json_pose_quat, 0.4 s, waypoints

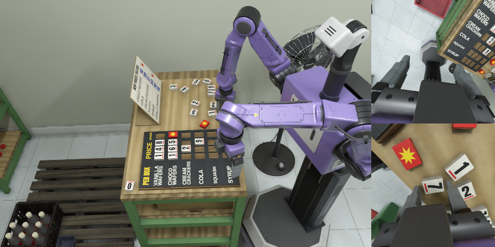R 249 -423 46, 0 0 -100, 73 -69 0, 54. L 500 101 404, 0 0 -100, 0 -100 0, 94. Base. Camera 801 624 1262, -20 -63 -75, -93 35 -5
{"right": {"position": [0.249, -0.423, 0.046], "rotation": [0.000, 0.919, 0.395, -0.002], "gripper": 0.054}, "left": {"position": [0.500, 0.101, 0.404], "rotation": [0.001, 1.000, 0.000, 0.000], "gripper": 0.094}, "base": [0.000, 0.000, 0.000]}

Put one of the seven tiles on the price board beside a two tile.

{"right": {"position": [0.249, -0.423, 0.032]}, "left": {"position": [0.500, 0.100, 0.404]}}
